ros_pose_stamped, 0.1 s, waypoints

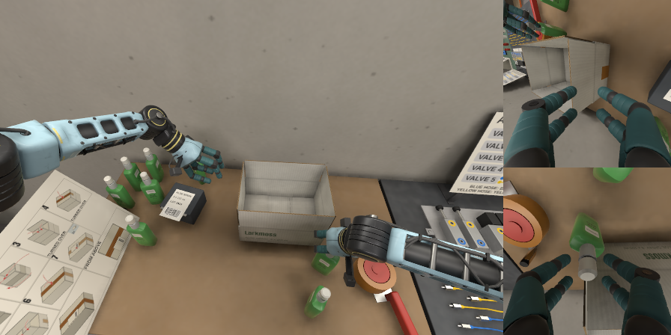R 383 -222 152, 34 -3 -94, 9 100 0, 44, tips 18 -30 131, 19 30 131, -19 30 131, -19 -30 131. L 563 112 241, -5 -61 -79, 7 78 -62, 28, tips 18 22 131, 19 -22 131, -19 -23 131, -19 22 131. Base. Head 0 49. Camera 132 0 758, 66 0 -75, 0 -100 0
right_pose: {position: {x: 0.3831, y: -0.2216, z: 0.1523}, orientation: {x: 0.044, y: 0.984, z: -0.007, w: 0.175}}
right_gripper: {position: 0.0442}
right_thumb: {thumb_x: 0.0185, thumb_y: -0.0301, thumb_z: 0.1310}
right_index: {index_x: 0.0186, index_y: 0.0303, index_z: 0.1309}
right_middle: {middle_x: -0.0186, middle_y: 0.0300, middle_z: 0.1311}
right_ring: {ring_x: -0.0186, ring_y: -0.0299, ring_z: 0.1313}
left_pose: {position: {x: 0.5635, y: 0.1123, z: 0.2411}, orientation: {x: -0.040, y: -0.945, z: 0.326, w: 0.015}}
left_gripper: {position: 0.0281}
left_thumb: {thumb_x: 0.0184, thumb_y: 0.0222, thumb_z: 0.1310}
left_index: {index_x: 0.0186, index_y: -0.0221, index_z: 0.1311}
left_middle: {middle_x: -0.0186, middle_y: -0.0226, middle_z: 0.1309}
left_ring: {ring_x: -0.0186, ring_y: 0.0218, ring_z: 0.1309}
base: {forward: 0.0000, left: 0.0000, turn_left: 0.000}
head: {pan: 0.001, tilt: 0.850}

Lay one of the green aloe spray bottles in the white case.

right_pose: {position: {x: 0.3852, y: -0.2209, z: 0.1528}, orientation: {x: 0.048, y: 0.984, z: -0.004, w: 0.173}}
right_gripper: {position: 0.0344}
right_thumb: {thumb_x: 0.0185, thumb_y: -0.0251, thumb_z: 0.1310}
right_index: {index_x: 0.0186, index_y: 0.0253, index_z: 0.1309}
right_middle: {middle_x: -0.0186, middle_y: 0.0250, middle_z: 0.1311}
right_ring: {ring_x: -0.0186, ring_y: -0.0249, ring_z: 0.1313}
left_pose: {position: {x: 0.5639, y: 0.1116, z: 0.2413}, orientation: {x: -0.040, y: -0.945, z: 0.325, w: 0.015}}
left_gripper: {position: 0.0294}
left_index: {index_x: 0.0186, index_y: -0.0227, index_z: 0.1312}
left_middle: {middle_x: -0.0186, middle_y: -0.0223, middle_z: 0.1308}
left_ring: {ring_x: -0.0186, ring_y: 0.0217, ring_z: 0.1308}
base: {forward: 0.0008, left: -0.0002, turn_left: 0.000}
head: {pan: -0.016, tilt: 0.848}
